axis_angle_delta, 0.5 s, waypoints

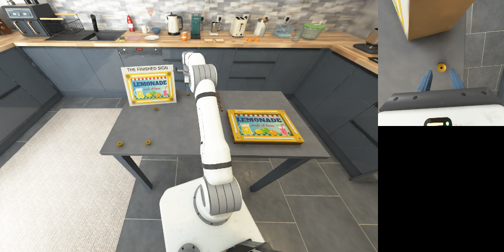R 761 -115 50, 0 0 -100, 95 -33 0, 43. Base. Head -18 50. Camera -3 126 595, 61 -20 -77, -31 -95 0

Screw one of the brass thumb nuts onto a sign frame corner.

position: 0.3 0.2 -3.4
base: 0.0 0.0 0.0
